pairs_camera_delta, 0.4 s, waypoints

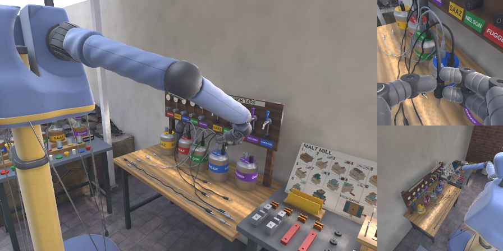R 220 96 1384, -18 30 94, 98 -2 19, 5, tips 0 -16 159, 15 8 161, -15 14 161. Base. Camera 845, 2 -95 -31

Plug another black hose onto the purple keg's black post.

position x=+75 y=+12 z=-15 rotation rx=+16.0 ry=+13.8 rz=+5.3 grip=-5 thumb thumb_x=+0 thumb_y=+24 thumb_z=-17 index index_x=+0 index_y=-21 index_z=-14 middle middle_x=+0 middle_y=-22 middle_z=-13 | base forward=+0 left=+0 turn_left=+0.0
